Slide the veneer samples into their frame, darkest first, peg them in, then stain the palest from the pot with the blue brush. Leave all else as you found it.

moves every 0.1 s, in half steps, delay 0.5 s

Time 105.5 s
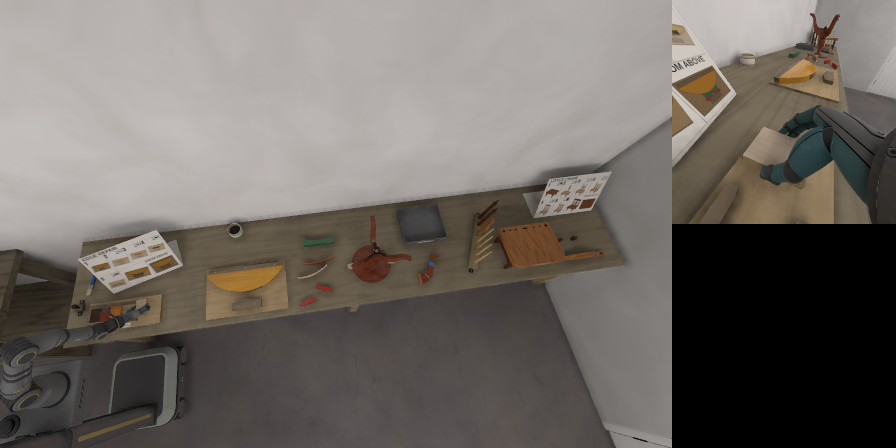C567 R257925302490580559599500516047t513508604i518567605m504568605e221815246

R490510501
R480520499
R469520498499500499500
R462510494
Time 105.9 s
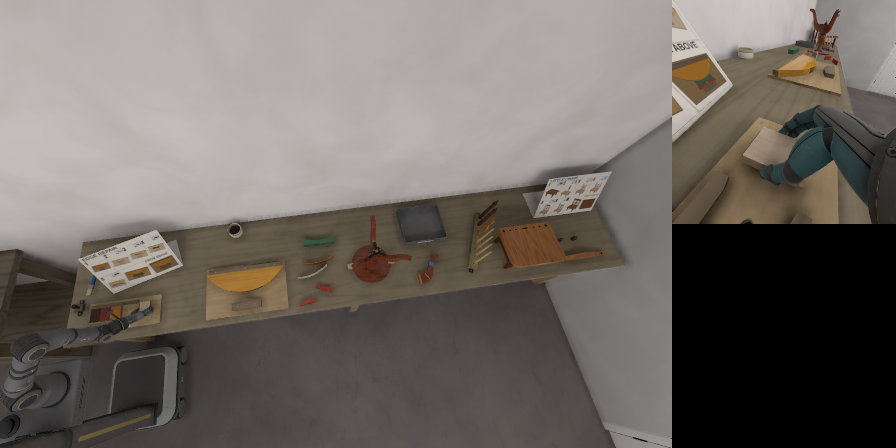C567 R257931301491580559599500516047t513508604i518567605m504568605e224820249

R456502493e488496505
R456502493
R470502497
hold
hold
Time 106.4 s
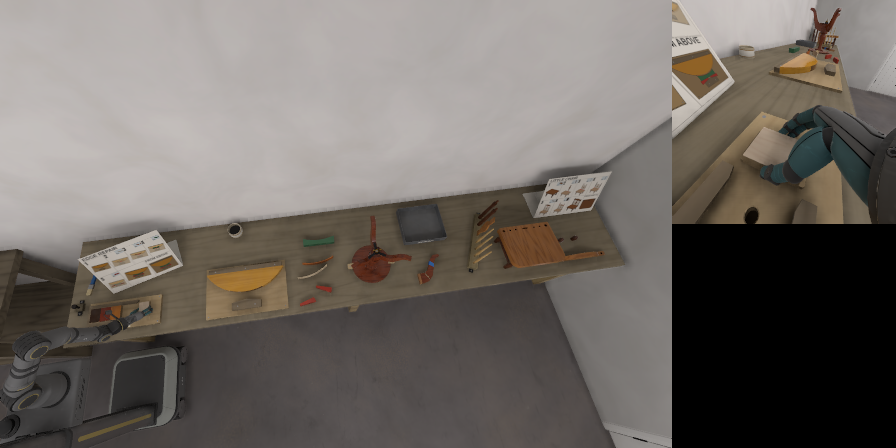C567 R254933301491580559599500515047t513508604i518567605m504568605e223822251

hold
R482500498
R466500495
R455500495
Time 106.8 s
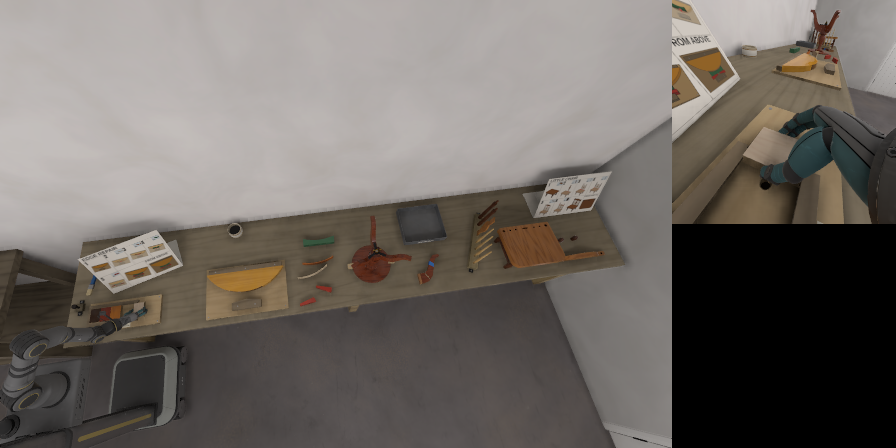C567 R247933299492580559599499515047t513508604i518567605m504568605e221821252

R458500495
R472500496
hold
hold
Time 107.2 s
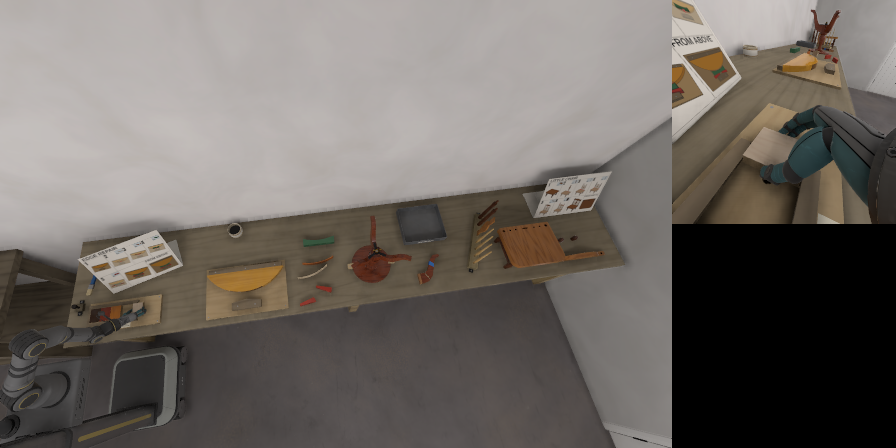C567 R245933299491581559599499516047t513508604i518567605m504568605e220821252

hold
R499496501498500510500t500513499i499491499m501496499
R497492500496500517500t500504500i500497500m500499500
R497488500494500527500t500499500i500501500m500501500
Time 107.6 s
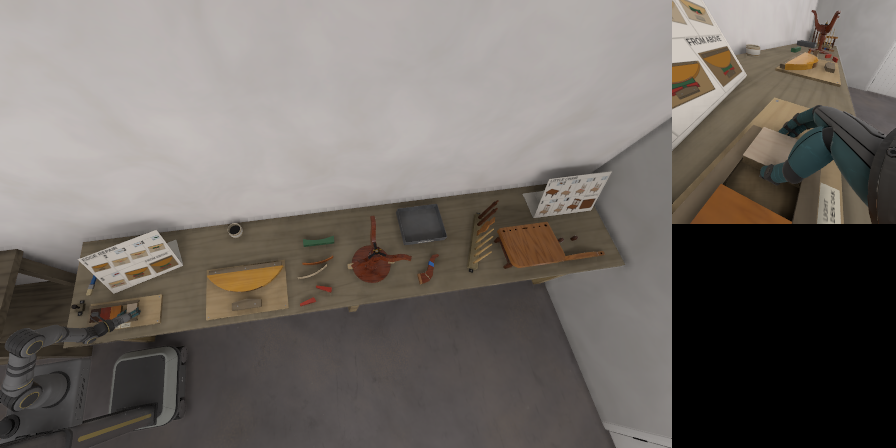C567 R239933298491581559599499516047t513508604i518567605m504568605e217820253

R496486498494500532500t501499500i500501500m500501500
R496484498496500531500t501498500i500502500m500502500
R494488497497500527500t501498500i500503500m500502500
R486492496498500518500t500495500i500507500m500505500
R475496496m500505500
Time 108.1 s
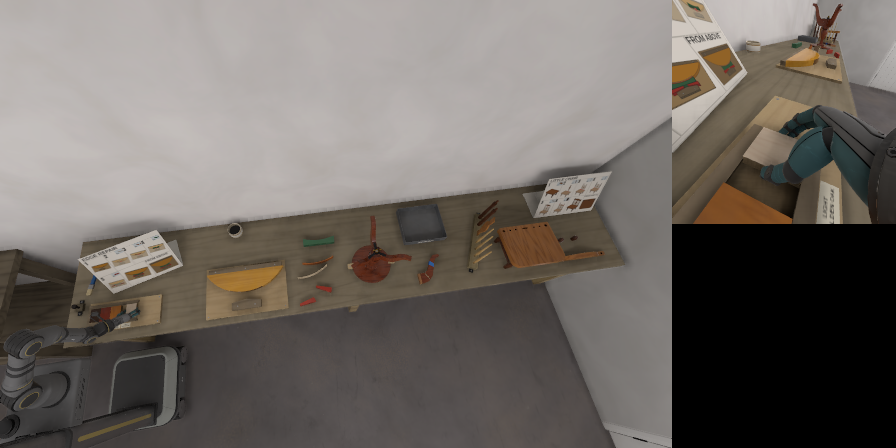C567 R238933298487581558599504515048t512508604i518568605m504569605e218819252

R466498495t500497500
R466500495t500499500
R476500497
Rm499500500
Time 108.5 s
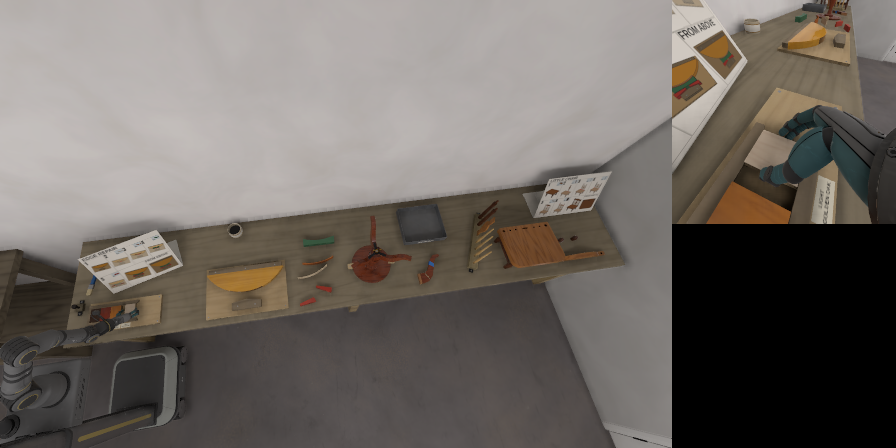C567 R237930297471578555596525515052t513506604i518570605m504571605e221813244

Rt500501500
hold
hold
R501476510t500506500i500495500m500494500
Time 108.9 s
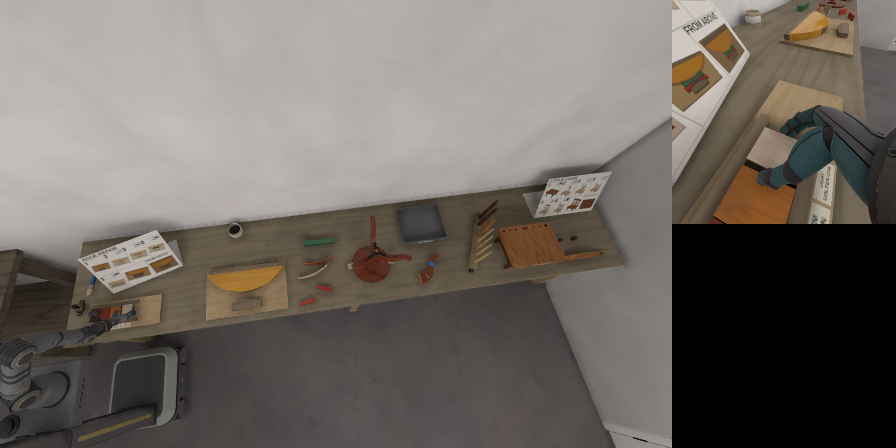C567 R232930296469578555595527515061t512502604i518575605m504576605e219813244

R499454523496502498500m500490500
R478446539490506492500t500506500i500495500m500495500
R452454551485508489500t500505500i500495500m500495500
R425462554482510489500t500505500i500495500m500497500
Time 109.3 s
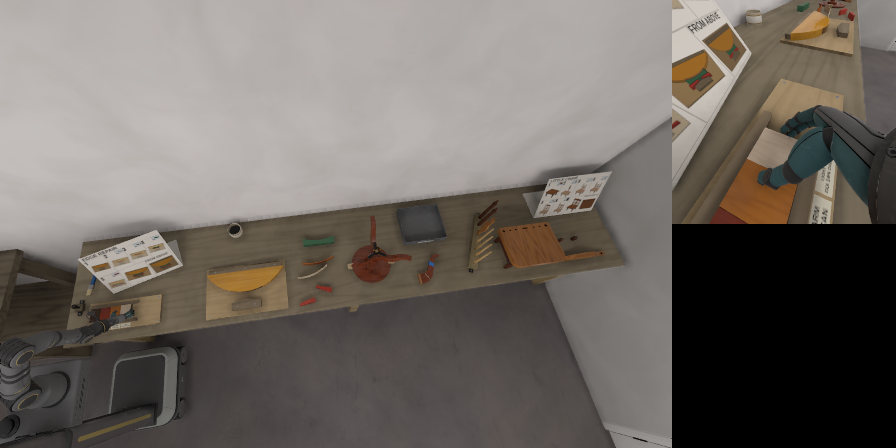C567 R230930296469578555595527515060t512503604i518575605m503576605e218812245

R406468542482510489500t500503500i500498500m500498500e399492502
R391476523482510489500t500499500e432496496
R381486499479510489500t500502500i500498500m500499500e456500496
R376492482478510488500t501508499i500494499m500497499e463502501
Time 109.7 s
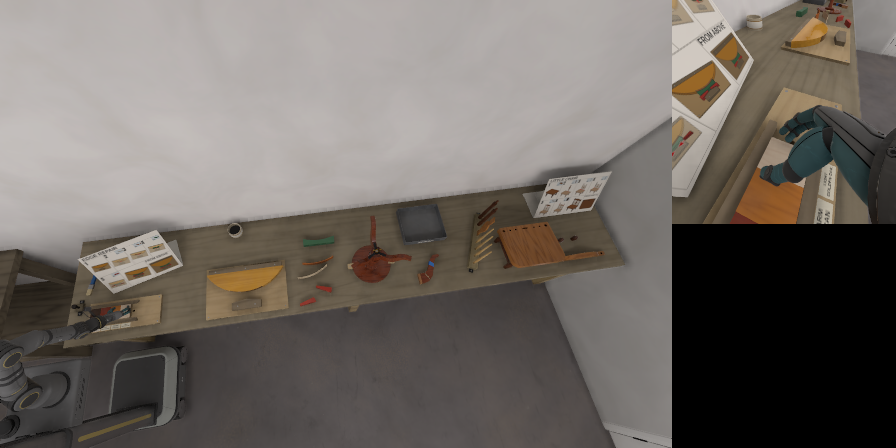C567 R228923301473581553596525512049t512508604i518571605m503569605e212808242

R374496474478510488500t500501500i500499500m500499500
R375496472479508489500t500500501
R375496475479508489500t500497500i500502500
R376496482479508489500t500499500
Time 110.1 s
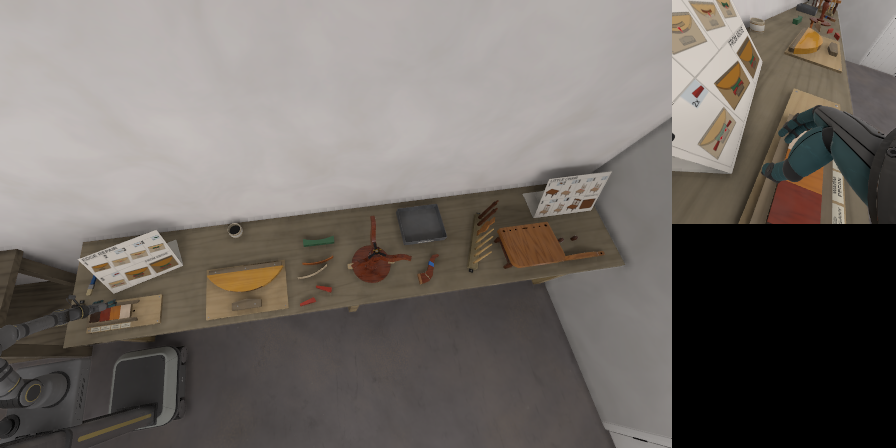C567 R211917307482588545598519504043t512511604i518567605m503567605e194806243

R380498492478508488500
R392508500481506488500
R425528506486504491500
R459542508492502494500
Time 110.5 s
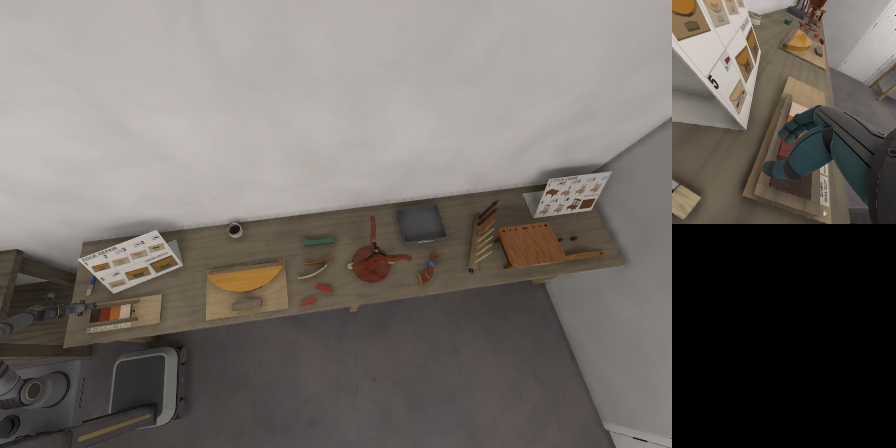C567 R188917303491594534599511496039t513513605i518566605m503566605e187807244

R487532506
hold
hold
hold
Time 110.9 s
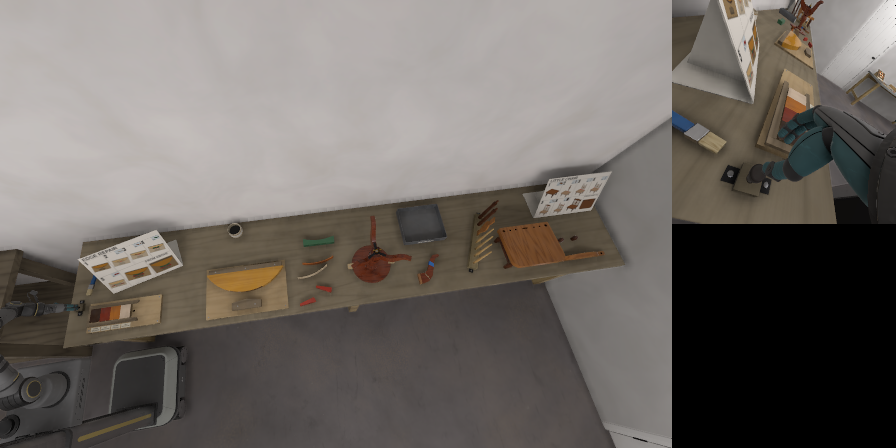C567 R167917301501598521600501491040t513513604i518566605m503566605e178814249

hold
R501520501
R501538501
R501536501
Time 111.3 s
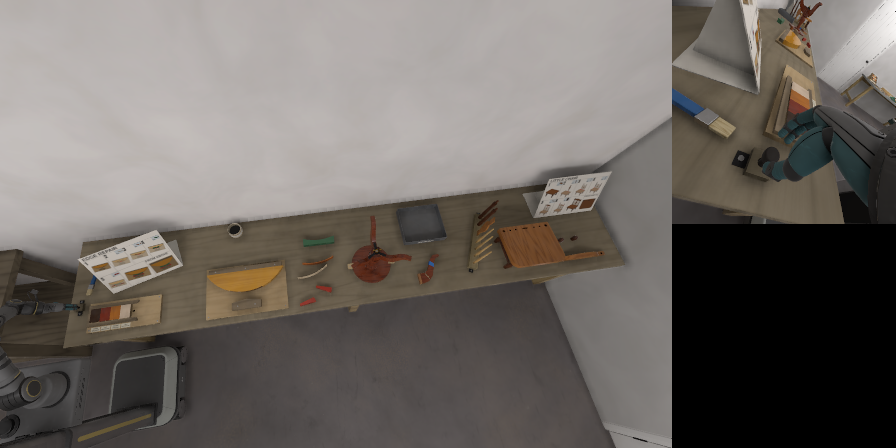C567 R163922301503598519599499490040t513513604i518566605m503566605e174820254

hold
R501502499500500503500
R501500499
hold
Rt500503500i500498500m500497500
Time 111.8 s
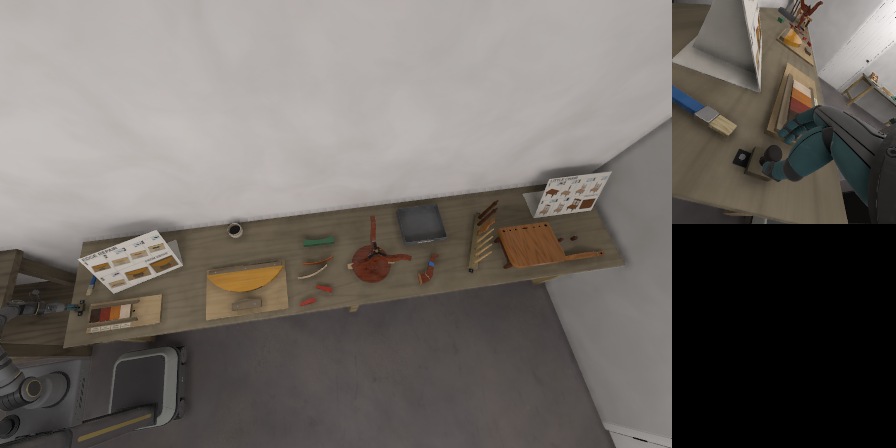C567 R164925301503598519599499490040t513513604i518566605m503566605e173822255

Rt500505500i500495500m500495500
hold
Rt500504500i500496500m500495500
Rt500504500i500496500m500495500
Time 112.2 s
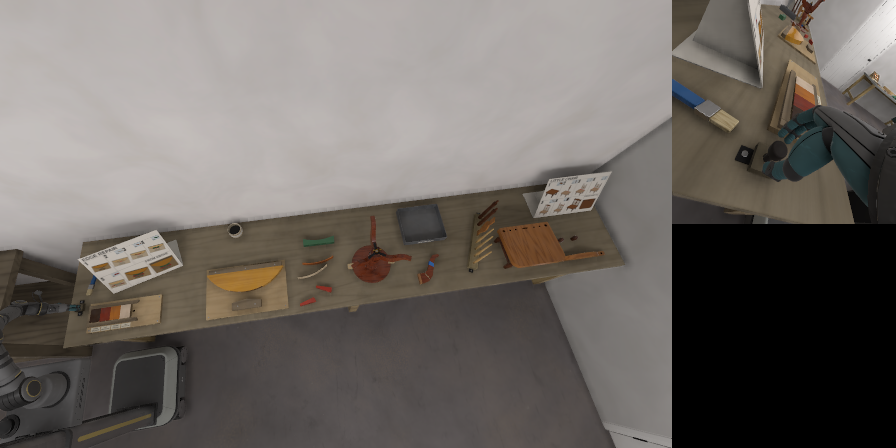C567 R164928301502598519599500490040t513513604i518566605m503566605e173823256

Rt500504500i500496500m500495500
Rt500504500m500495500
Rt500504500i500496500m500495500
Rt500504500m500495500
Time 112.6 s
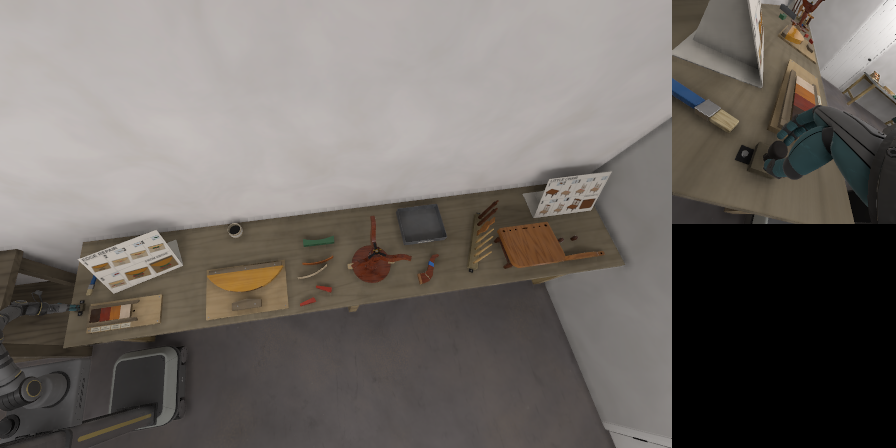C567 R164928301501598519599500490032t513517604i518561605m503561605e173823256

Rt500504500i500497500m500495500
Rt500499500i500496501m500500499
Rm500501499
Ri500495500
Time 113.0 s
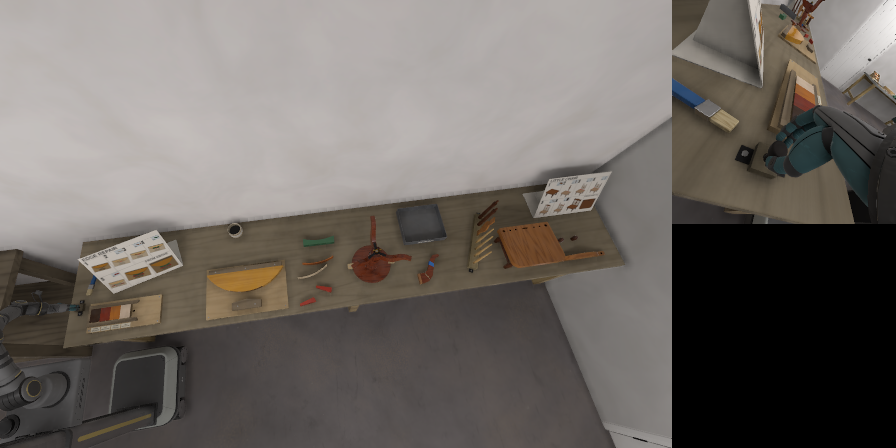C567 R164928301502598519599500490023t513521604i518557605m503555605e173823256

Rt500507499i500498499m500497500
Rt501513497i500496498m500495499
Rt501511497i500498498
R501494501t501510498i500496498
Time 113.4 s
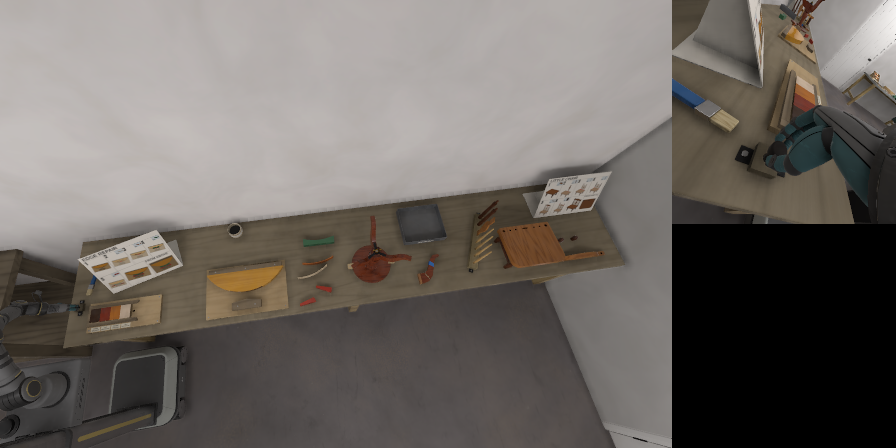C567 R164928301502598519599500490020t513521605i518554606m503554606e173823256

R501474501t500510497i499494498
R506454500t500511497i499493498m501495498
R527442500
R554444497
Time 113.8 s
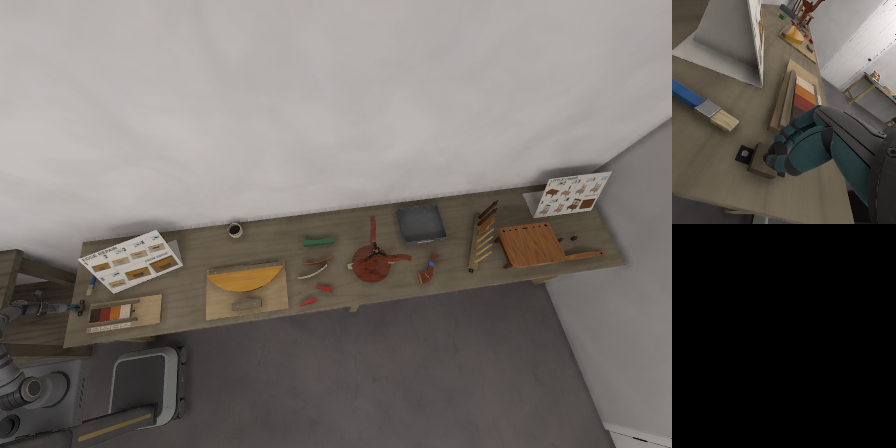C567 R164928301502598519599500490017t513523605i518553605m503553605e173823256

R585452496
R606460496
R621468496
R626472497
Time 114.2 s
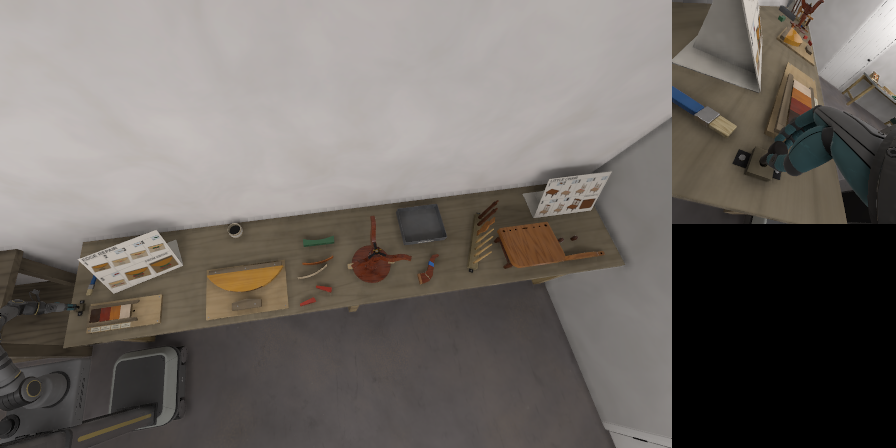C567 R165921301501598519599500490017t513524604i517553605m503553605e175819253

R628478495
R628484495
R626490494
R628496495
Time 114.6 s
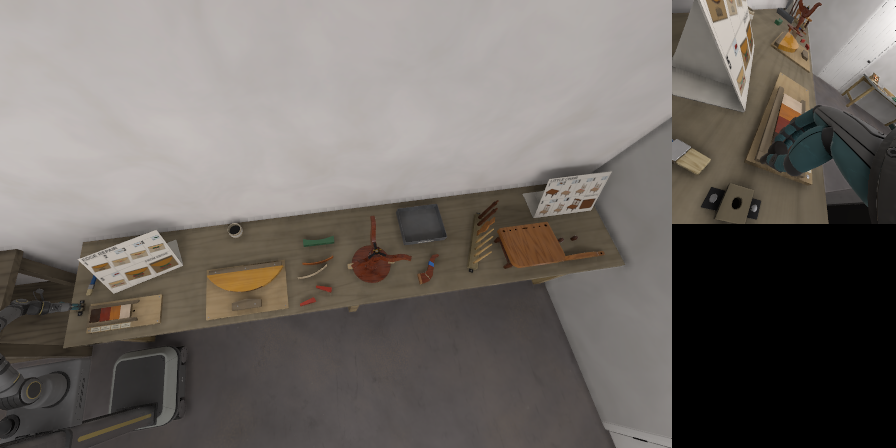C567 R180914301501598519599501490017t513524604i517553605m503553605e182812249

R628502495
R626510497
R622522495
R611536494t501513497i500492498m500494498
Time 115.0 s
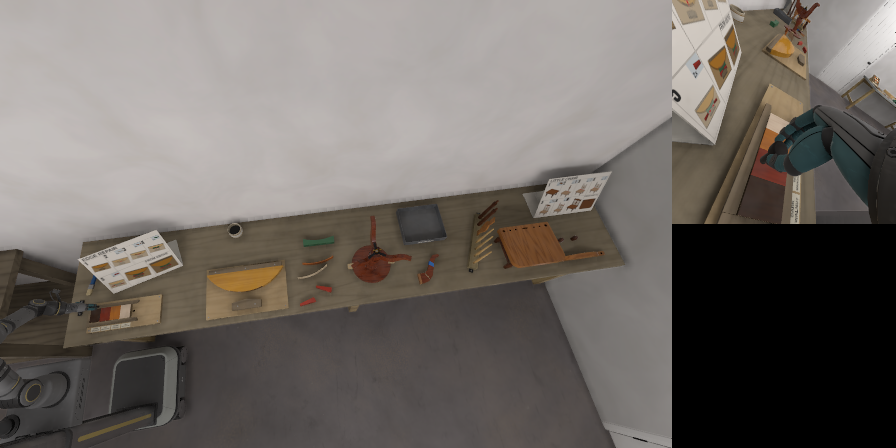C567 R203910300501598519599501490017t513524604i517553605m503553605e191806243

R580548496t501515496m500493497
R547554498t501516495i500491497
R518538500
R506518500t500511497i499494498m501494498
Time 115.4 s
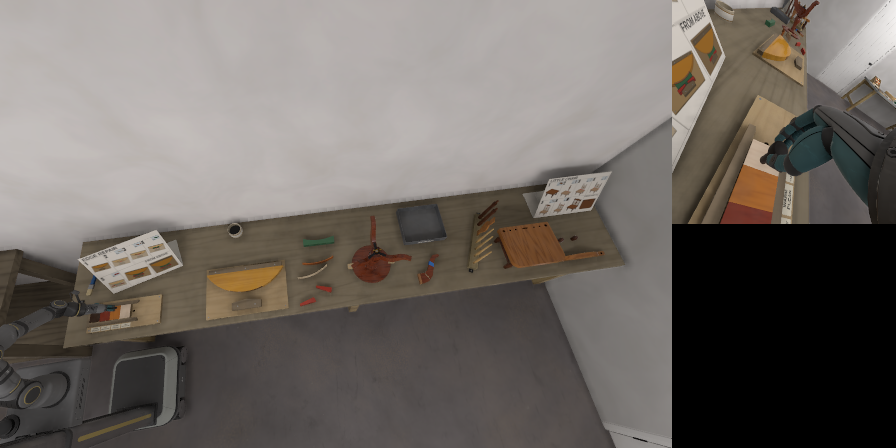C567 R227911299501598519599501490017t513524604i517553605m503553605e198804241

R500502500501500499500
hold
hold
R494510500
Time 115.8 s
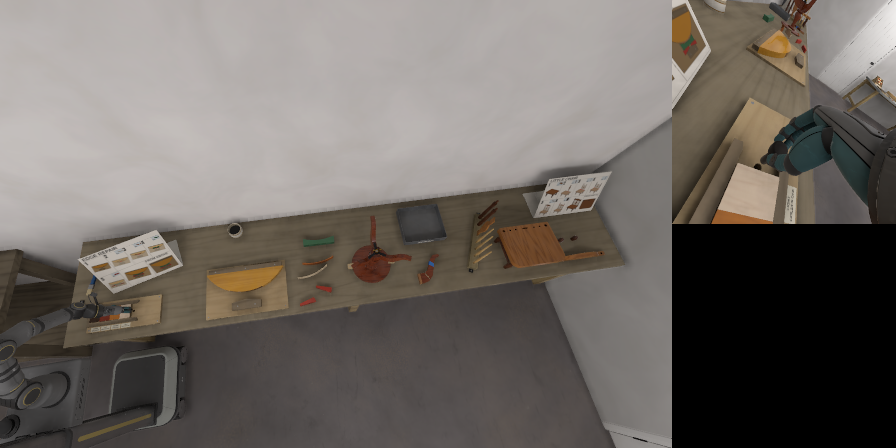C567 R241920298501598518599501490016t513524604i518552605m503553605e203809246

R489520499
R490526498
R494522500e489514515
R499514499
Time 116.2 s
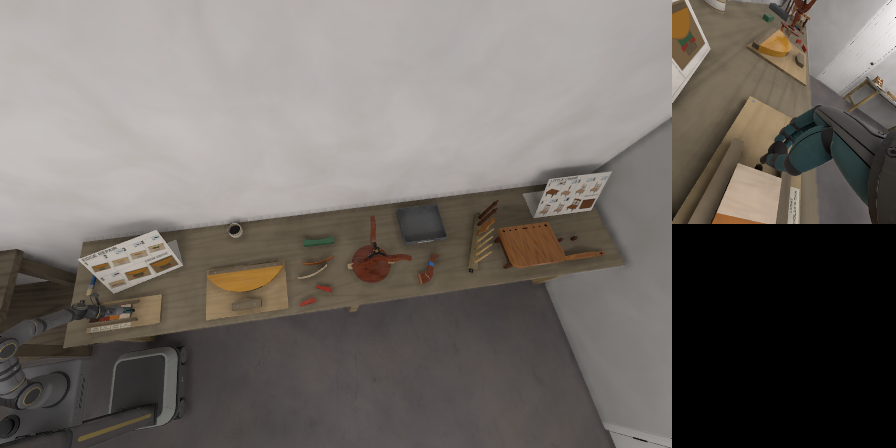C567 R241921298502598519599500490017t513524604i518553605m503553605e203810248

hold
R500502500t501512497i500493498
Rt501514496i500492498m500493497
Rt501515495i500491497
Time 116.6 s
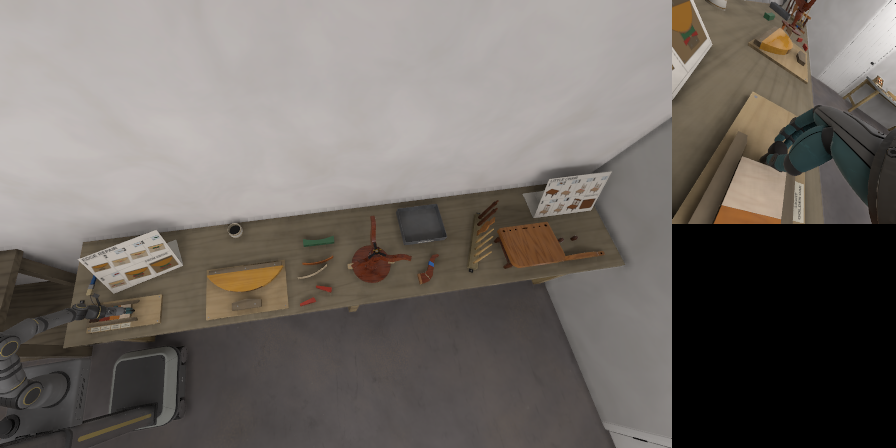C567 R239924298502598519599500490017t513524604i518553605m503553605e202812250

Rt501519494i499489496m500491496
R501508501t502523492i499487495m501490496
R501514501i499487495
R501518501t502523491
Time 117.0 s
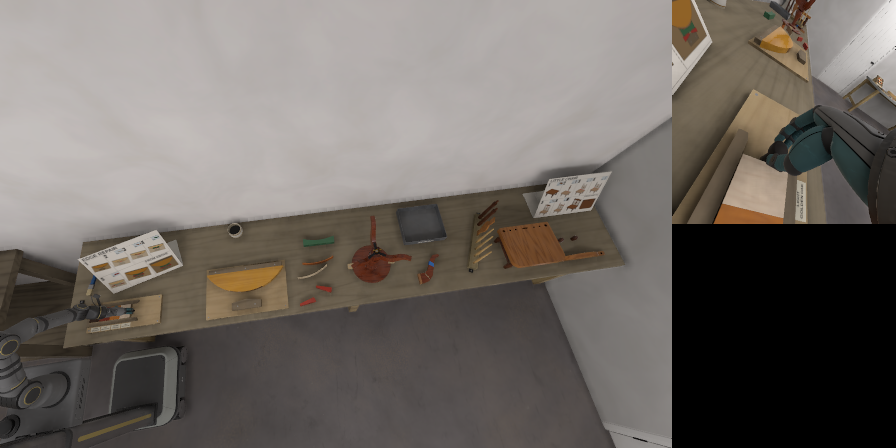C567 R239926298502598519599500490017t513524604i518553605m503553605e201813251

R500518500t501521493i499488496
R500520500t502523491i499487495
R500520500
R500516500
hold
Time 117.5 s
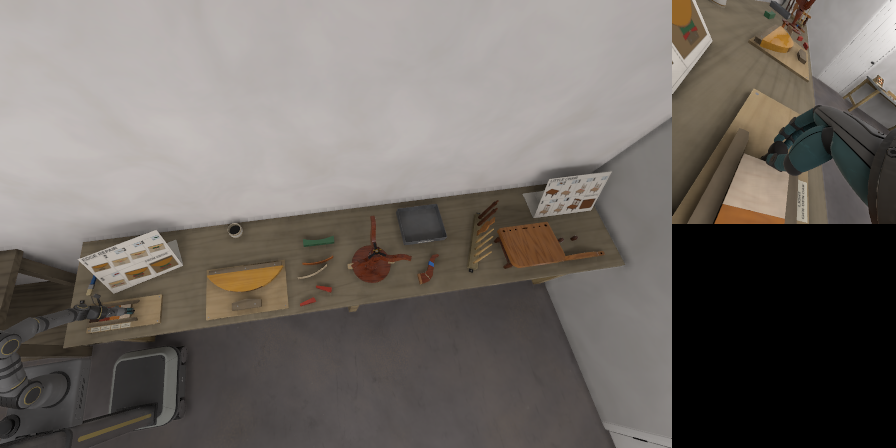C567 R239927298502598519599500490016t513524604i518552605m503552605e201813252

R500506500t501524491m500492497
R500498500
hold
hold
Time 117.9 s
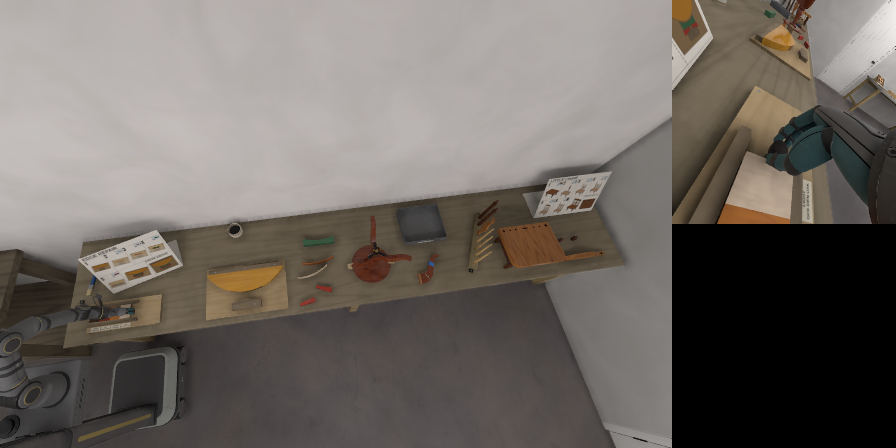C567 R239929298502598519599500490015t514524604i519552605m504552605e201815253

hold
Rt501518494i498490496m501493497
R500500500t500513496i498493498m501495498
R500498500t500510498i498495499m500496499
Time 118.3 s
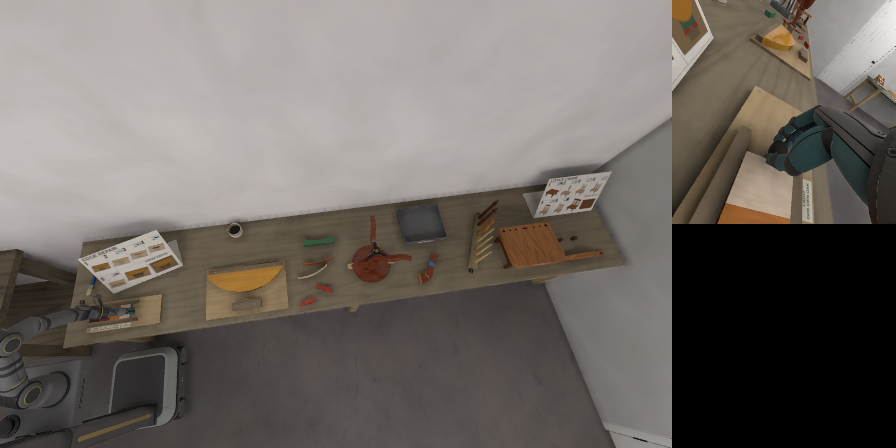C567 R239929298502598519599500490015t514524604i519552605m503553605e201815253

R500494500t500508498i499496499m500496499
R500492500t500504499i500498499m500497499
R500490500
hold
Rt500504500i500498500
Rt499503500
R501498501i500499500
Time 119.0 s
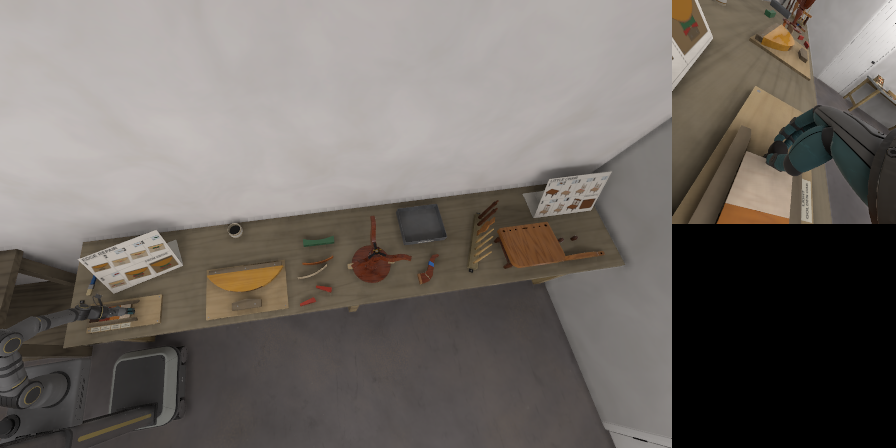C567 R239928298502598519599500490017t514524604i518553605m503553606e201814253

Rm500498499
Rt500502499
R500498500t500501500m500499500
R500496500t500499500i500501500m500501500
Rt500499500i500502500m500502500
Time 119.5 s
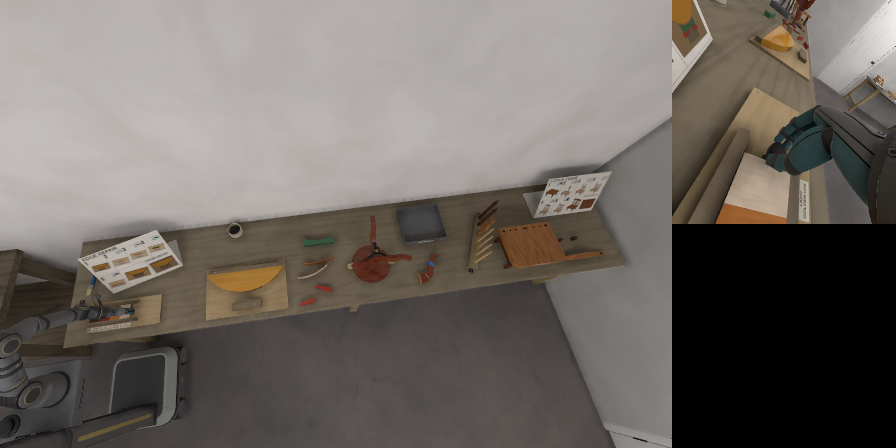C567 R239927298502598519599500490017t514523605i518553605m503553606e201814252

R500492500t500498500i500503500m500503500
R499476501t500497500i500503500m500503500
R491456502t500495500i500506500m500506500
R468452510t500495500i500507500m500507500
R438460518497498500500
R409472528
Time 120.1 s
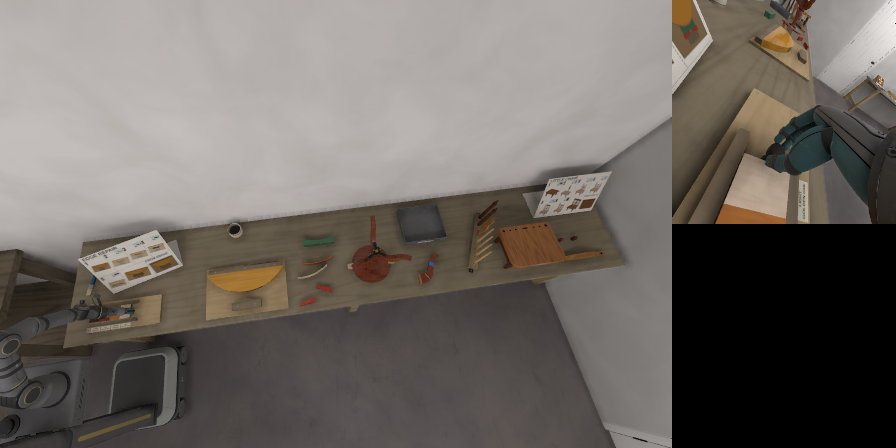C567 R239927298502598519599500490019t513522605i518554605m503554606e201813251

R393478534496498501500
R389482538496498501500
R387488542
R387494545496498501500
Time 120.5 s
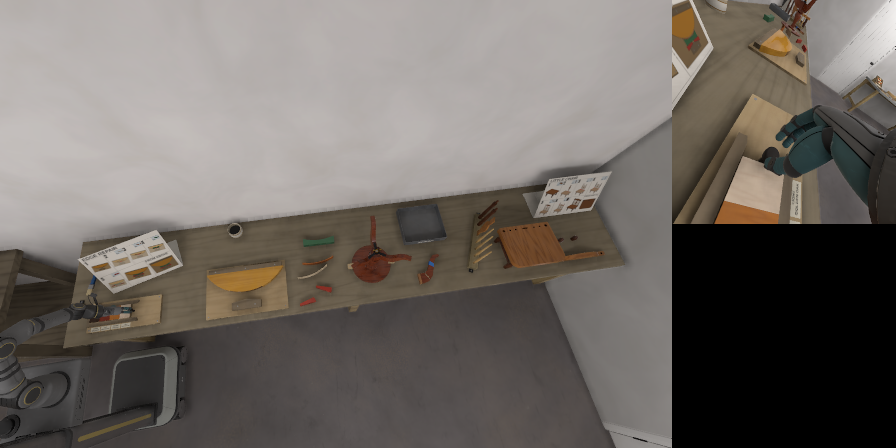C567 R237920299502598519599500490029t513518605i518559605m503560606e201810247

R390500548496498501500
R393506551496496501500
R394512555496496501500
R398518560496496501500
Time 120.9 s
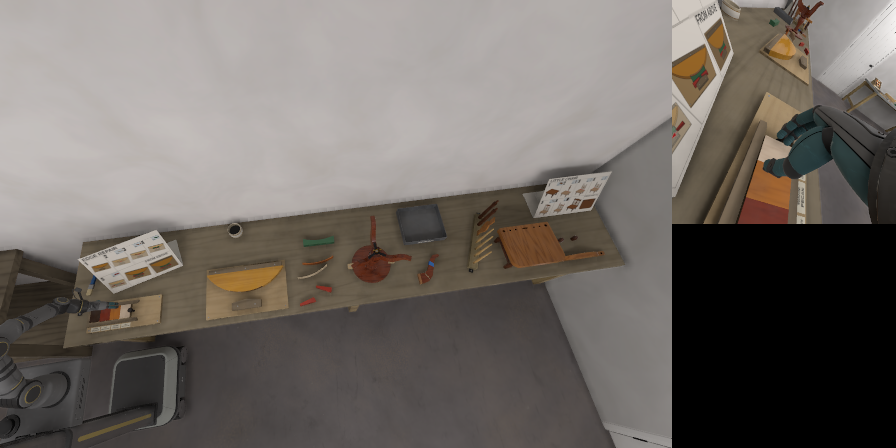C567 R219916304501599517600500491034t513516605i518562605m503563606e196809247

R402522564496496501500
R410528573497496500500
R419534581497496500500
R439546582497496500500
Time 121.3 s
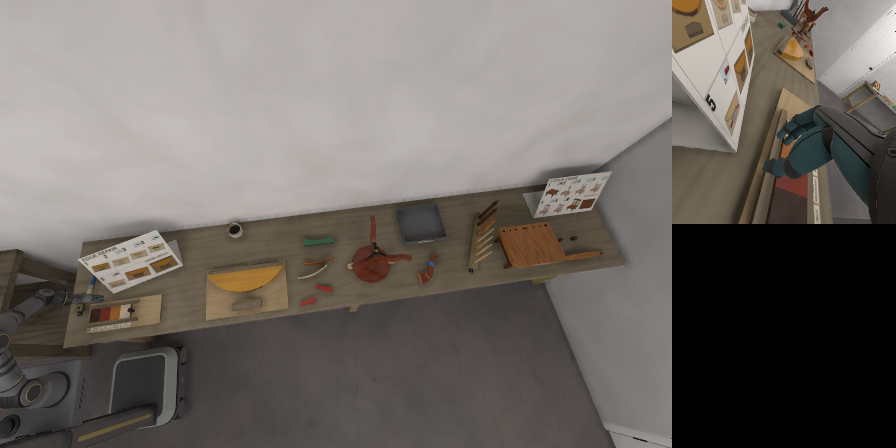C567 R198915313501599514600500493034t513516605i518562605m503563606e190814253

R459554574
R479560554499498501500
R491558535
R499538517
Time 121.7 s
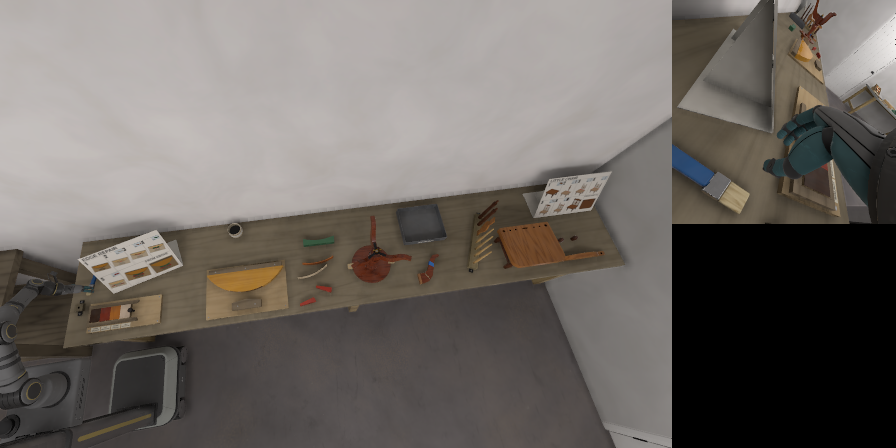C567 R179919324501599511600500495034t513516605i518562605m503563606e182827261

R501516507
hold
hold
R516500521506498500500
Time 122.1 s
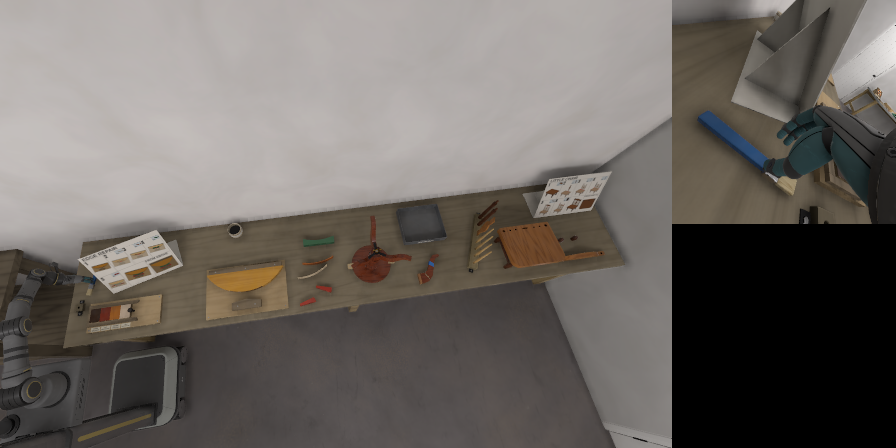C567 R170929338501600508600500496034t513516605i518562605m503563606e175850268

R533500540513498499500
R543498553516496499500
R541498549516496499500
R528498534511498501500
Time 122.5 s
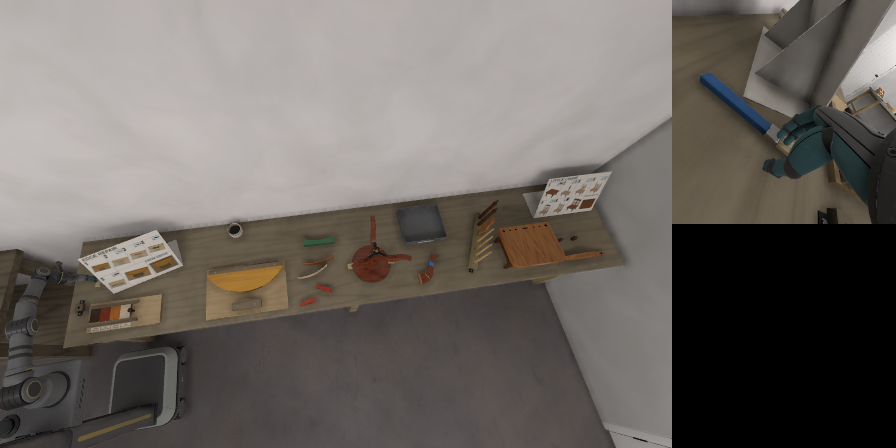C567 R170934340500600508600500497034t513516605i518562605m503563606e174857268

hold
hold
hold
hold
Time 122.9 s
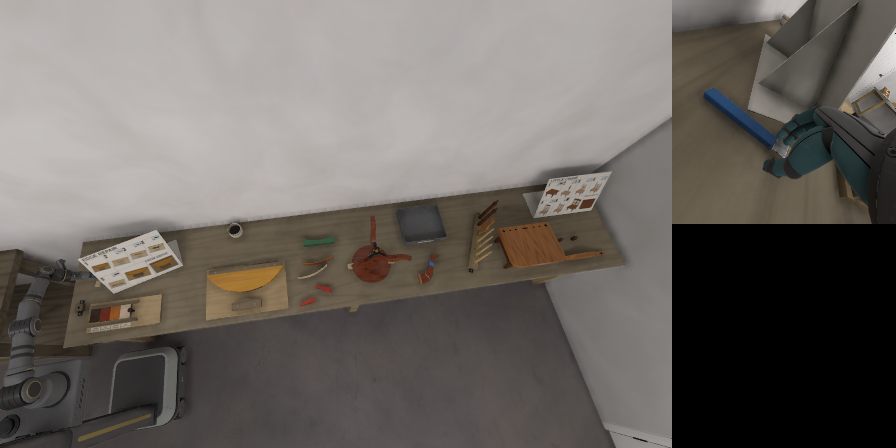C567 R174934346500599514600500498034t513516605i518562605m503563606e176860269

hold
hold
hold
R501498499
hold
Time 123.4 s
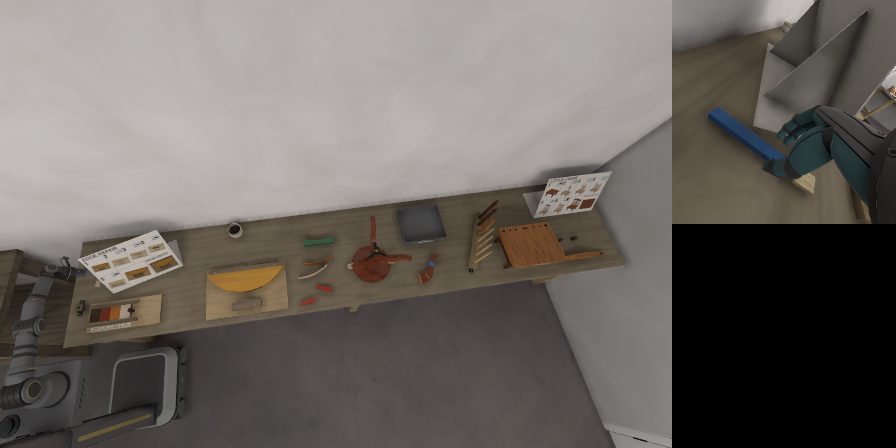C567 R177934350500598519600500499034t513516605i518562605m503563606e177862269

hold
hold
R500518500
R501534499
R501532499
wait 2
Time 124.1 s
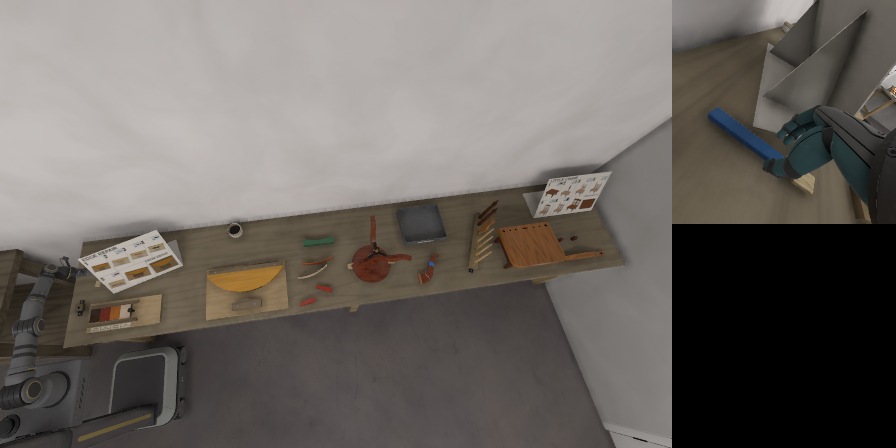C567 R177933350500598519600500499034t513516605i518562605m503563606e177862269

Rm501500500
hold
Rt500505500i499498500m500497500
R501500501t500507500i499496500m500495500
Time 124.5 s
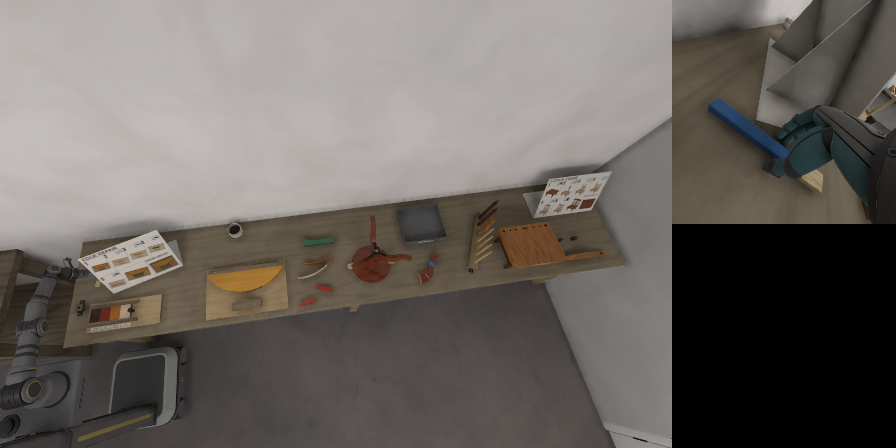C567 R178938350500598519600500499034t513516605i518562605m503563606e176867269

Ri500496500m500495500
Rt500506500i500496500m500495500
Rt500505500i500496500m500495500
Rt500505500i500496500m500495500
Rt499505500i500495500m500495500
Ri500495500m500495500
